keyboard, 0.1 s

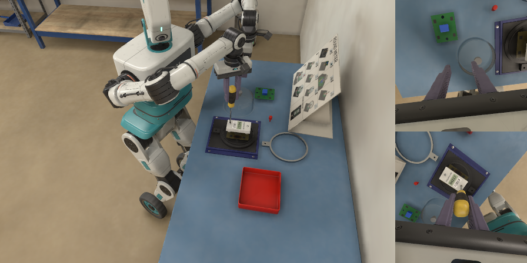R 95 819 909, 0 100 0, -97 0 -25, 29. L 178 878 1149, 0 100 0, -20 0 -98, 50. Base. Camera 1057, -4 75 67, 100 5 0

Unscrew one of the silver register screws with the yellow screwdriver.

R> s1 q13 x29
